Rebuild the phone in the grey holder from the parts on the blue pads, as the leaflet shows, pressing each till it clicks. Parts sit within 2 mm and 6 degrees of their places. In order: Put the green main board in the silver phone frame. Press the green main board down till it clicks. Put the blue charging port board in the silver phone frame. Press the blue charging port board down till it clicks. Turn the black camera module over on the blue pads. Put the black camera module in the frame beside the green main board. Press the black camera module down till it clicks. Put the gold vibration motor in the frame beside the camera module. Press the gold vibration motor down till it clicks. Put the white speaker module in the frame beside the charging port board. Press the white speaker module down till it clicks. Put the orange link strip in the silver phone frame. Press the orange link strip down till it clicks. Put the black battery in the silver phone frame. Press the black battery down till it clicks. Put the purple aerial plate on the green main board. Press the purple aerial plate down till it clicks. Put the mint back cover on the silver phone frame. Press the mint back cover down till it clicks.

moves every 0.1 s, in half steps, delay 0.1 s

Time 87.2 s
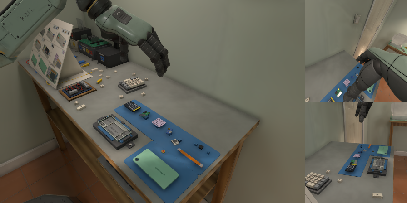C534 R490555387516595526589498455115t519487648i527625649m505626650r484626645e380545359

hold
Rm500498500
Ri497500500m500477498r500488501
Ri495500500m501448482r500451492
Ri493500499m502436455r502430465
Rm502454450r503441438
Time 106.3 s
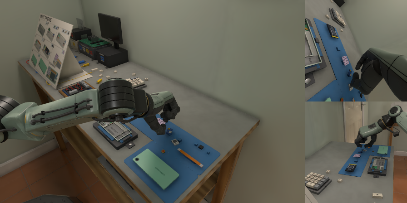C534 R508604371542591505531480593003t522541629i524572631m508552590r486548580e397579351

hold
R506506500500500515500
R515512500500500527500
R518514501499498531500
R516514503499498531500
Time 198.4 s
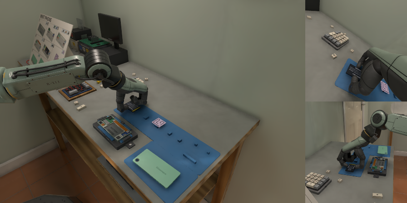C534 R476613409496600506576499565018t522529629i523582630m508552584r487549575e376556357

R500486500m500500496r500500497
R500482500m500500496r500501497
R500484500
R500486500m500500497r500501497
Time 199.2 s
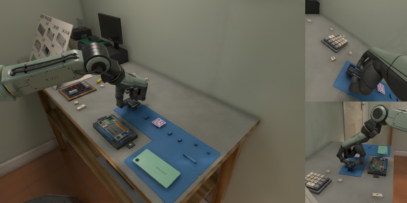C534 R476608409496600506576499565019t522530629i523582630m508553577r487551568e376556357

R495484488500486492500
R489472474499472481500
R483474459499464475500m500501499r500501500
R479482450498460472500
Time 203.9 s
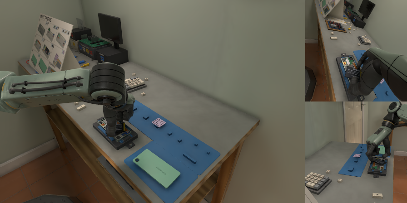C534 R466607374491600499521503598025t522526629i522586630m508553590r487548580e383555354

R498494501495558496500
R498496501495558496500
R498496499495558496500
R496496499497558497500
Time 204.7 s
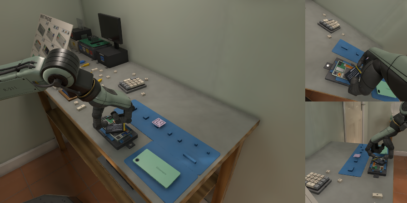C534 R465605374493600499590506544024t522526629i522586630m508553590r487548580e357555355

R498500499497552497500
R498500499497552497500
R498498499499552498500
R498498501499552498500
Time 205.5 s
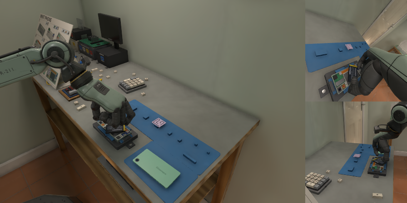C534 R464604374497600500594503465024t522526629i522586630m508553590r487548580e356555350

R498500499498560499500
R500500500498560499500
R500500500498560499500
R498502499500560500500
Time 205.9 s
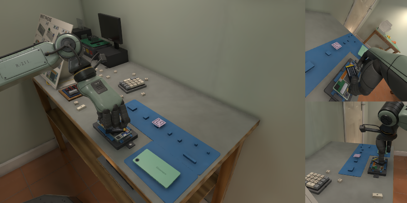C534 R464604374499600500569501427024t522526629i522586630m508553590r487548580e366556354

R498502501500558500500
R498500501500558500500
R500500500499552502500
R500502500499542502500
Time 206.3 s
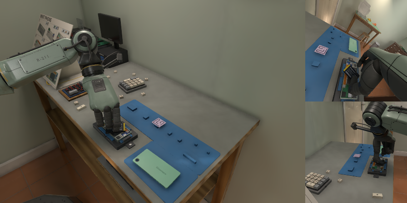C534 R463604374501600500535500407024t522526629i522586630m508553590r487548580e374556358

R500502500499530502500
R500500500502518501500
R500500500502508501500
hold
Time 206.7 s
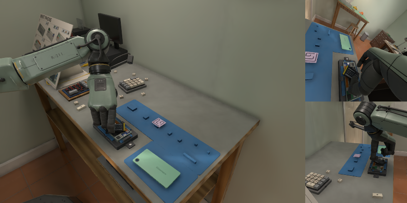C534 R464605374501600500511500401024t522526629i522586630m508553590r487548580e381555362

hold
hold
hold
R501506502499500496500
R503512503500500492500
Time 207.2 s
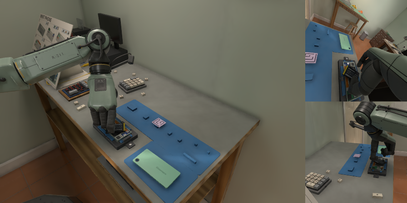C534 R464605374501600500511500401024t522526629i522586630m508553590r487548580e380555362

R503516503498500491500
R501516502498500491500
R499514502
R500514500
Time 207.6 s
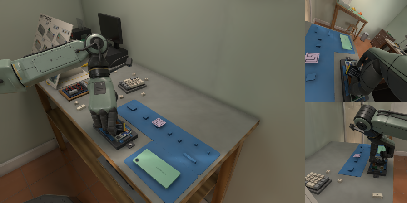C534 R464608375507600499511499401024t522526629i522586630m508553590r487548580e379555361

R500510500
R500506500
R500504500
hold
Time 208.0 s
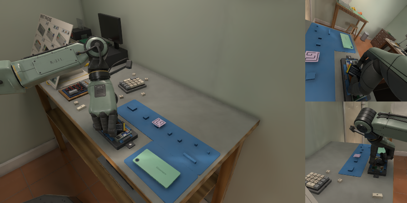C534 R464610375507600499511499401024t522526629i522586630m508553590r487548580e379555361

hold
Rt500502500i500498500
Rt500505500i501495500
hold
Rt500504500i501495500
Rt500498500i500499500
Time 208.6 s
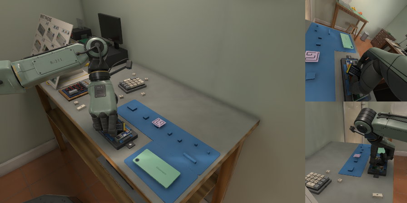C534 R464610375507600500511499401019t522530629i523582631m508553590r487548580e379555361

Rt500500499i500497499m500500499r500500499
Rt500503498i500495498m500499496r500500496
Rt501506498i501494498
Rm500500496r500500496
R500496500t500506498i501493498m500500496r500500497
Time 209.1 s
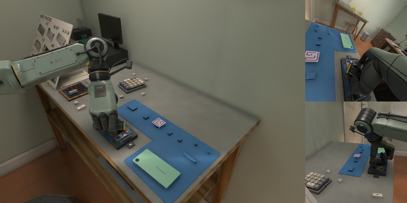C534 R464610375507600500511499401018t522529629i523581631m508552587r487548576e379555361

R500490500m500500496r500500497
R500484500m500500496r500501497
R500482500i501493497m500500496r500501497
R500484500
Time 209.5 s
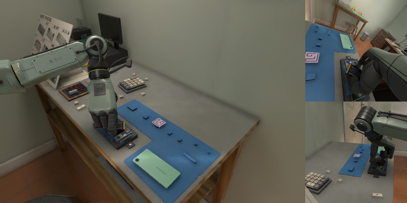C534 R464608375507600500511499401018t523529629i523582631m508552581r487549572e379555361

R500488500m500500496r500501497
R500492500
R500494500
Rm500502499r500501498
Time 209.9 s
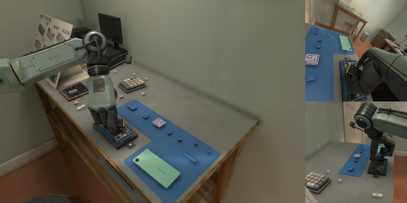C534 R464605375507600500511499401018t523529629i523581631m508552577r487550569e379555361

hold
hold
R502490499503488505500
R503482497504474507500
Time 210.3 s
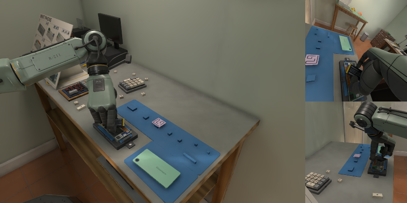C534 R464605375507600500512499401019t523529629i523581631m508554576r487551567e378555361

R501486496505456506500
R499496498503444503500
R499500498502440501500
R501500498500438500500
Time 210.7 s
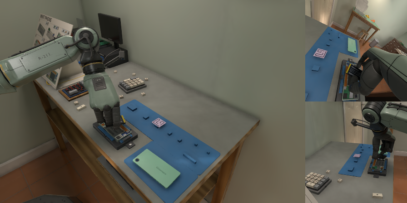C534 R465603374502600504540503409019t523529629i523581631m508554576r487551567e372556357

R500502500502438499500
R500502500502438499500
R501502498502438499500
R501504498503438497500
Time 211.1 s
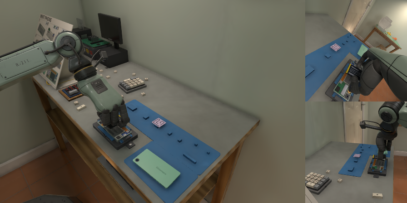C534 R465603374499600505581504442019t523529629i523581631m508554576r487551567e359556351

R499506498503442497500
R498504499505444497500
R500504500505448497500
R501506498503450497500
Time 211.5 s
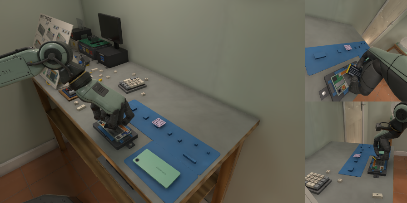C534 R465604374497600507598504483019t523529629i523581631m508554576r487551567e352555352

R501506498503450497500
R500506500505450497500
R502506501505452497500
R501508498502450499500
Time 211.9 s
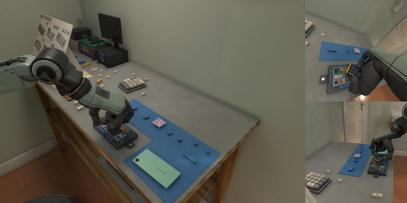C534 R465605374497600508598502520019t523529629i523581631m508554576r487551567e353555355

R501510498502448499500
R501510498503450497500
R500512500503458497500
R500512500502468499500
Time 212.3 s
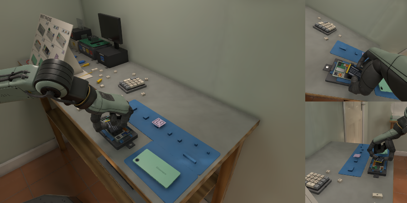C534 R465607374496600509586499552019t523529629i523581631m508554576r487551567e358556356

R500508500502478501500
R500504500500488500500
R498502499500496500500
R498502499500498500500
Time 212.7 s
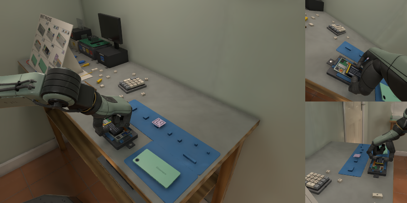C534 R465609374495599509575498566019t523529629i523581631m508554576r487551567e363556356

R500500500
hold
hold
R500500500
hold
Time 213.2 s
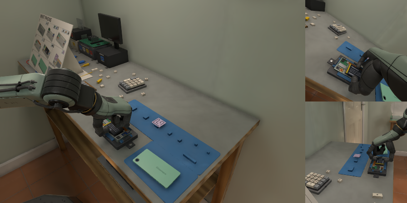C534 R465609374495599509574498567019t523529629i523581631m508554576r487551567e363556356

hold
R500504500
R500506500501500502500
R499506502
R500506500
hold
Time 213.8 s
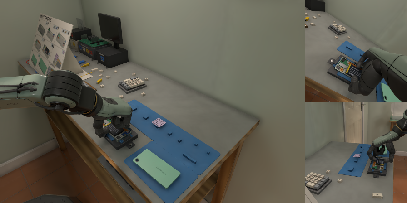C534 R465610374494599509574498567019t523529629i523581631m508554576r487551567e364556356

R500504500t499504499i501494498r500501500
Rt500501499i501498499r500501500
Rt500499500i500501500r500499500
Rr500499500
Rt500498500
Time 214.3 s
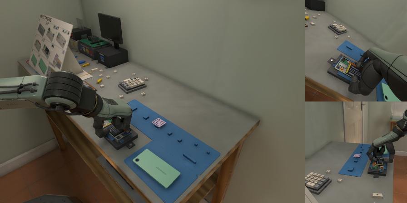C534 R465611374494599509575498567020t523529628i523582631m508554576r487551567e364556356

Ri500502500
Rt500496501i500504500
Rt499495501i499504500
Rt499494501
hold
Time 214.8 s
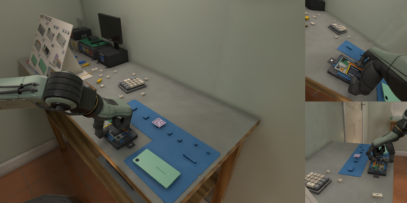C534 R465611374494599509574498567026t522525629i522586631m508554576r487551567e364556356

R498500499
R498496499t501502500
R498490499
R488490490496500499500t500503500m500499505r500499505
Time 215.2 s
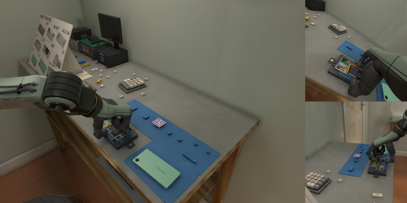C534 R464610374494599509575498567027t523524629i522587631m508554576r487551567e363556356

R478492481494500498500m500500507r500497507
R477494481494500498500m500500507r500498509
R483496487m500500507r500499507
R490498491498500499500m500499506r500500505
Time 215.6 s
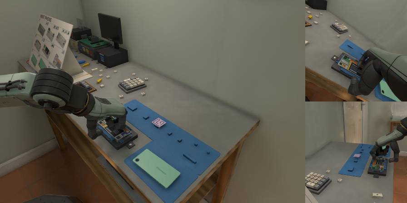C534 R460608370495600506575500567025t522526629i522587631m508554584r487548577e359556357

Rm500499505
hold
R500500500
hold
Rr500500501
hold
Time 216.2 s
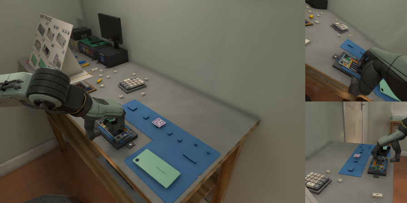C534 R460608369495600506575500567024t522526629i522587631m508553589r487548580e358556357

hold
R500504500
R498508499
R500512500
R500512500
R500516500
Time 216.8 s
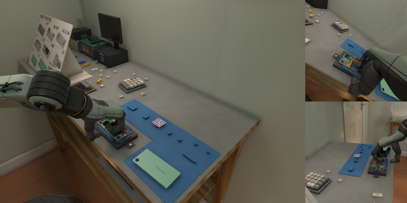C534 R460610369495600506575500567024t522526629i522587631m508553589r487548580e358556357

R498522499
R498530499i500501501
R496536499
R494540498i499502504
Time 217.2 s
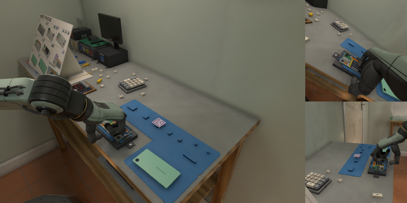C534 R461612370497600507575498567023t522526629i523584626m508553589r487548580e359555357

R492542498i498504507
hold
R490540497i497506510
Ri497507511
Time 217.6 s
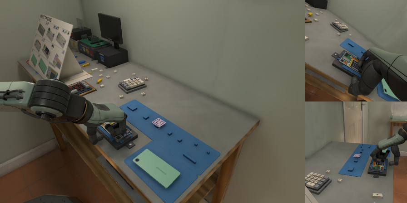C534 R461613370499600508574495567023t522526629i524583624m508553589r487548580e358555357

Ri497508512
R490536497i497509512
R490512497
R492486498491500508500t500502500i498505508
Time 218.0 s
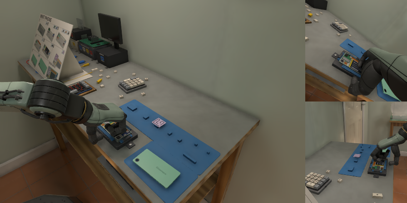C534 R461612370499600509574495567023t522526629i523584628m508553589r487548580e358556357

R502476501493500496500t500503499i500500501r500500499
R515470506496500484500t500502500i500499498r500501500
R522468511500500473500t500501500i501498497
R531476515499500466500
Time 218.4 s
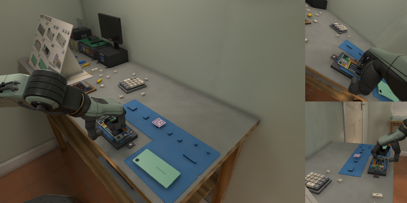C534 R463606370506600506574492567021t522528629i522585631m508553589r487549580e354555358

R552482522499500468500
R573486528499500475500
R589490532501500484500
R597494533r500499500
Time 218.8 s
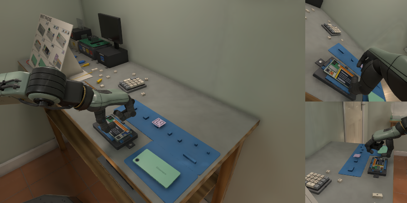C534 R476602376527596505571477567021t522528629i523585631m508553589r487549580e359556356

R593502531502500492500
R581508530504500487500
R556514521505500485500
R532514511505500485500
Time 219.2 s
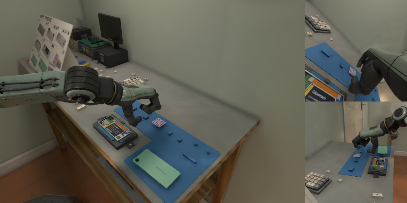C534 R494603382532595507569472567021t522528629i523585631m508553589r487548580e371556355

R513512504503500488500
R506508502
R504504501
R504502501501500498500
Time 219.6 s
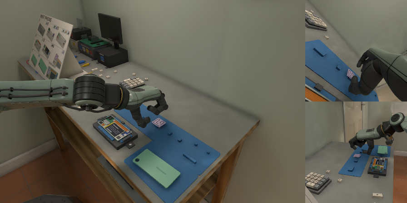C534 R499605384539592509566466566021t522528629i523585631m508553589r487548580e373556355

hold
hold
hold
R508506502497500516500
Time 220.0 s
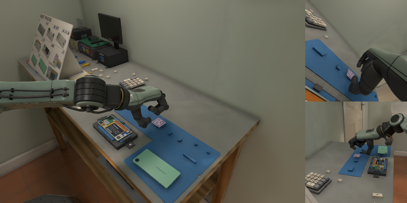C534 R499605384540591509566465566021t522528629i523585631m508553589r487548580e373556355

R516514503495500532500
R520518504495500538500
R518520503495498538500
R514518502496498536500
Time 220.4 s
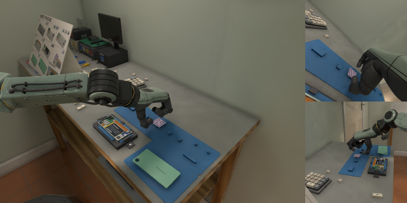C534 R501609384518598506572482567021t522528629i523585631m508553589r487548580e388554356

R510516503496500534500
R504516501496500522500
R502514501
R500510500
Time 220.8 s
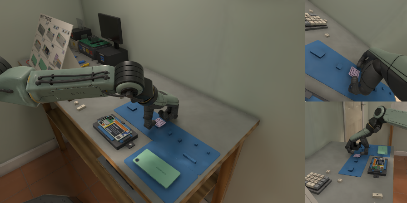C534 R502613384498600503573499568021t522528629i523585631m508553589r487548580e398552356

R500506500
R497504497
R495502496
R495500494
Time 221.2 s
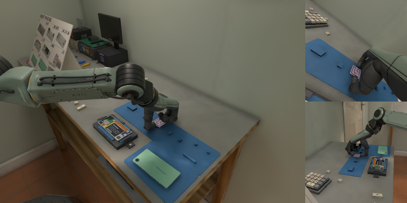C534 R502614384499600503573499568021t522528629i523585631m508553589r487548580e398552356

R495500494
hold
R498500499
Rt500501500i500498500
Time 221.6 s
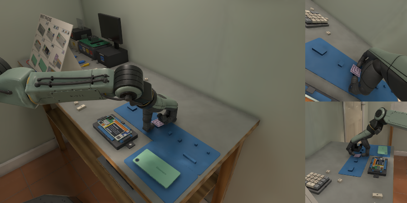C534 R501614383499600503573499568021t522528629i523585631m508553589r487548580e397552356

Rt500505500i500495500
hold
Ri501495500
Rt500497500i500499500
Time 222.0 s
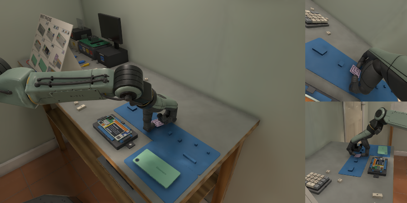C534 R501614383499600503573499568015t522532629i523581631m508553589r487548580e397552356

Rt500499499i500497499m500500498r500501498
Rm500500496r500500497
Rt500502499r500500496
R500498500i500497499m500500496r500500496
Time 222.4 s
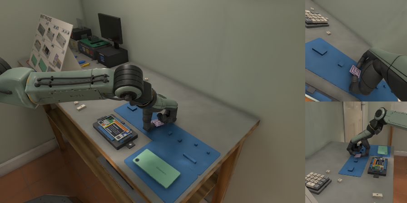C534 R501614383499600503573499568016t522531628i523580631m508553586r487548578e397552356

R500496500m500500497
Rt500502500r500501498
R500498500
R500496500i500498499m500500499r500501499
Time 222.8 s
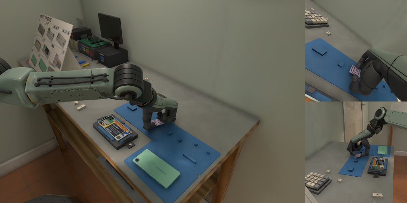C534 R501614383499600503573499568013t522533628i523577630m508553583r487549574e397552356

R500492500t500501500i500498500
R500490500i500500501m500500507r500499506
R499488502t500504500i500497501
R498486501t500504500i501496500
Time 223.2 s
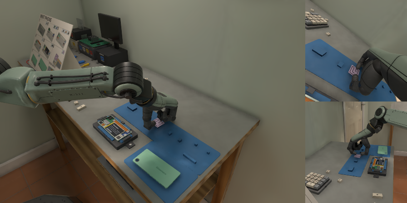C534 R501612383499600503573499568011t522534628i524576630m508552586r487549577e397552356

R498488499t500504500i501495500
R500492500t500503500i501495500
Rt500503500i500495500
Ri500495500
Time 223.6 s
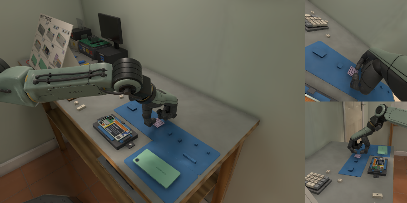C534 R501610383499600503573499568003t522539628i525570631m508553590r487548580e397552356

Rt500503500i501495500
Rt500504500i501495500
Rt500504500
Rt500501500i499506500
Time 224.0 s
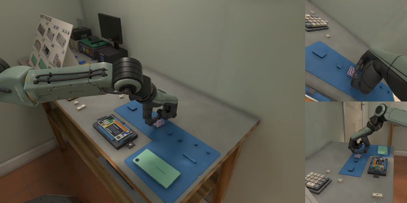C534 R501610383499600503573499568000t522542629i525565631m508553590r487548580e397552356

R500502500500502500500t500496500i498511500
R502504499500504500500t500492500i498513500
R502504499500504500500t500489500i499511500
R502502499500504500500t500489500i499511500
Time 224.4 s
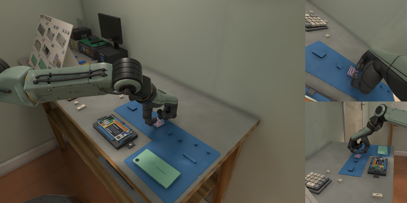C534 R501610383499600503575499567007t522538628i524575631m508553590r487548580e396552356

R502504499500504500500
R502506501500504500500t500496500
R502506501
R500508500t500499500
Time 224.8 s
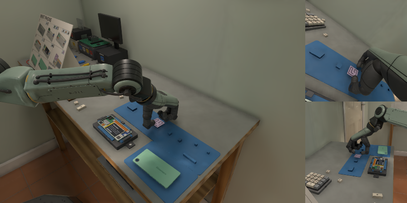C534 R502611383499600503576499565020t522529628i523584631m508553590r487548580e396552356

R500510500
R500512500
R500508500
R500504500
